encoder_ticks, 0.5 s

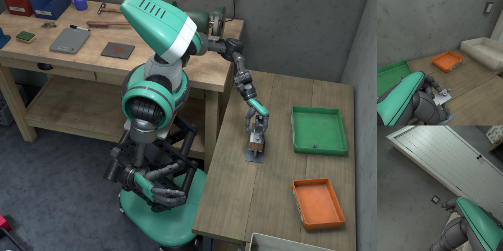R joints 0 18 91 134 87 -76 61, 255 -527 1227, 89 45 7, 44 -89 7, 96, tips 15 -12 123, 21 106 124, 4 106 125, -13 107 122, -28 104 102. L joints 61 40 -63 126 44 -64 83, 432 -51 999, -8 -58 -81, -99 13 0, 25, tips 15 -19 125, 15 -75 125, 6 -44 74, -10 -40 66, -21 -39 60. Torso joints 267. Base. Camera 506 -1221 2247, -20 66 -73, 96 28 -2
2045,2252,3079,3569,3032,1189,2747,96,15,-12,123,21,106,124,4,106,125,-13,107,122,-28,104,102,2747,2508,1329,3480,2554,1324,2998,25,15,-19,125,15,-75,125,6,-44,74,-10,-40,66,-21,-39,60,267,0,0,2048

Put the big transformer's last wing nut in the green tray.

2045,2252,3080,3570,3033,1188,2747,96,15,-12,123,21,106,124,4,106,125,-13,107,122,-28,104,102,2757,2488,1331,3433,2569,1336,2970,14,15,-27,125,15,-66,126,6,-44,74,-10,-40,65,-21,-40,59,267,0,0,2048
